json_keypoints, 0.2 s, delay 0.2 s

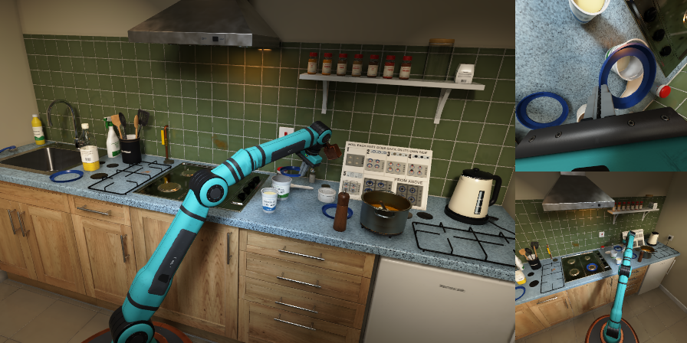R 868 -242 170, 7 33 -94, 23 91 34, 3. Base. Camera -440 -897 720, 77 53 -36, 58 -81 3
{"arm": {"points": [859.8, -281.9, 282.5, 865.8, -252.4, 165.8, 871.0, -231.5, 173.6]}, "base": [0.0, 0.0, 0.000]}

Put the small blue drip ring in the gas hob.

{"arm": {"points": [873.3, -131.1, 283.5, 878.0, -98.9, 167.6, 881.1, -80.4, 174.6]}, "base": [0.0, -0.1, 0.000]}
